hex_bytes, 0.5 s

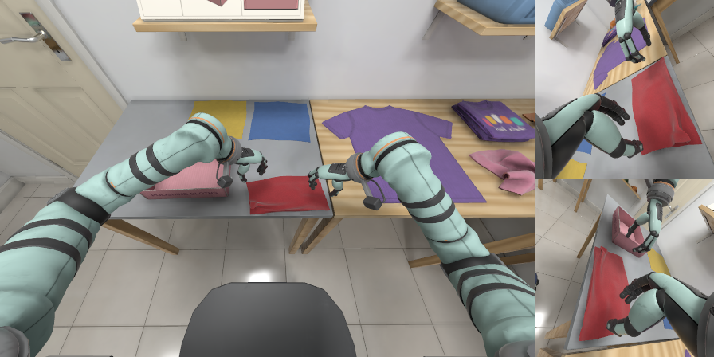R 152 431 241, 4 100 -3, -84 5 53, 38, tips 12 14 104, 18 65 105, 3 65 105. L -43 423 283, -5 100 -3, -83 -6 -55, 38, tips 13 -14 105, 17 -65 105, 3 -65 105. Base. Head 0 45. Camera 1281, 0 84 54, 100 0 0

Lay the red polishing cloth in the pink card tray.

90193D8B77CC7F649684480080080080080080080080080092354B8F58467FAA74812800800800800800800800800800800800800800800
